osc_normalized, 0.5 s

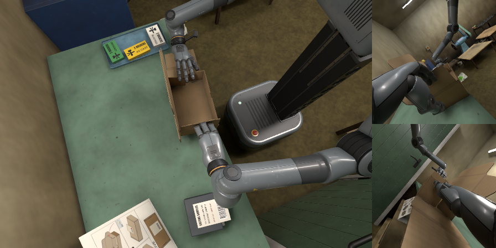R 526 -165 799, 14 64 -76, 15 74 65, 27, tips 58 103 74, 33 141 98, 6 153 102, -22 144 97. L 572 159 933, -3 -46 -89, 8 89 -46, 56, tips 17 -8 124, 27 -80 125, 6 -80 125, -16 -81 121. Base. Camera 698 296 1657, -10 -28 -96, -93 36 -1

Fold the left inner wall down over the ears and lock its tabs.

[0.000, 0.000, 0.000, 0.000, 0.000, 0.000, 0.51, 0.000, 0.000, 0.000, -0.001, -0.007, 0.001, 0.000, 0.000, 0.000, 0.000, 0.000, 0.000, -0.021, -0.307, -0.038, 0.133, -0.010, -0.029, -0.05, 0.006, -0.056, -0.001, 0.001, -0.004, 0.001, 0.000, -0.009, 0.001, 0.000, 0.000, 0.000, 0.000, 0.000, 0.000]
